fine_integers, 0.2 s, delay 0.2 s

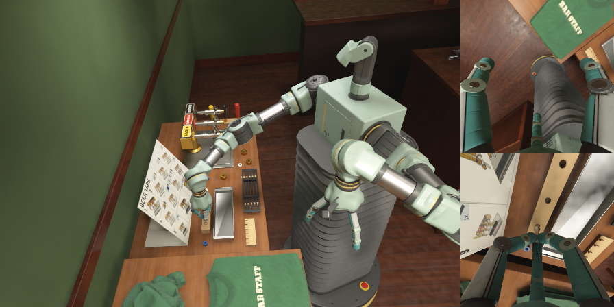R 631 -114 84, 0 0 -100, -87 50 0, 3, tips 0 -11 146, 7 4 146, -8 5 146. L 334 360 450, 0 0 -100, 84 -54 0, 142, tips 0 82 147, 71 -41 147, -71 -41 147. Base. Camera 758 808 1204, -22 -73 -65, -93 35 -8
63074,-11398,8404,-15779,27155,-24,262,0,-1074,14592,723,401,14602,-767,456,14572,33392,35965,44989,27580,15040,-53,14210,0,8200,14657,7111,-4103,14652,-7110,-4101,14653,0,0,0

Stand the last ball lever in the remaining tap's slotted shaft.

62507,-14104,14945,-15777,27146,-30,0,0,-382,14236,-223,-126,14029,152,-97,14025,33391,35973,44989,27593,15048,-58,14210,0,8202,14656,7111,-4103,14652,-7111,-4102,14652,25,4,1
